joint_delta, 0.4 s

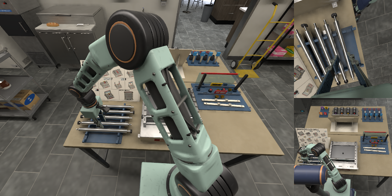R joints -38 40 23 101 -21 44 -17, 313 418 107, 0 0 -100, -100 1 0, 31. Torso joints 441. Base. Head 3 50. Camera -3 139 715, 64 3 -76, 5 -100 0

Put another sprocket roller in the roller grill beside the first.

R494509496506494486504500
